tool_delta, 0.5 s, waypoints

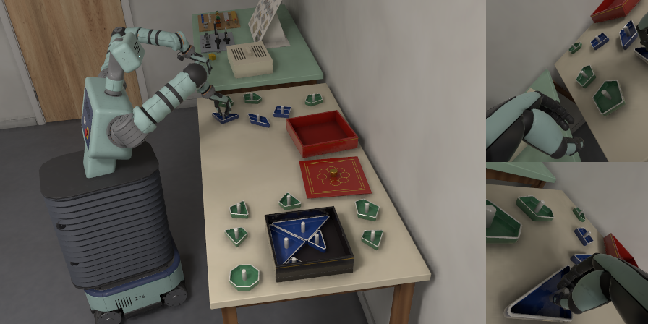R -170 1090 1947, 0 100 0, 100 0 5, 5, tips 13 31 105, 18 48 105, 3 48 106. L -261 999 2167, 0 100 0, -98 0 -19, 22, tips 13 -22 105, 17 -56 105, 3 -56 106. Base. Camera 1924, -4 57 82, 100 7 0

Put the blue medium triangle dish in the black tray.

R496503469500500494495t501509497i500495498m500496498 L500500500500500500501t500500500m500500500 B500500500
